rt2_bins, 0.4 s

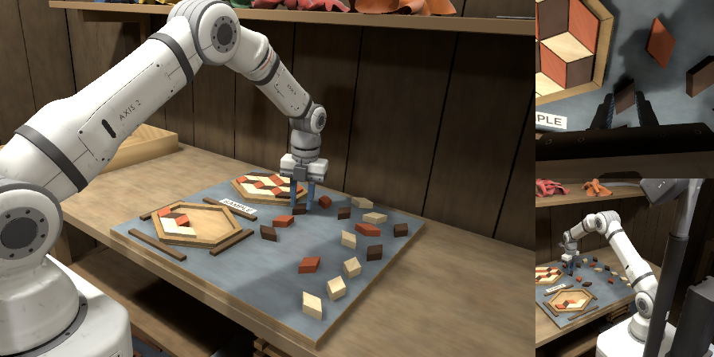R 718 -42 44, 1 0 -100, 32 -95 0, 31. Base. Camera -115 -536 495, 75 55 -37, 60 -80 4

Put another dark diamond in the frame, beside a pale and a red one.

0 128 128 132 128 128 128 255 128 128 128
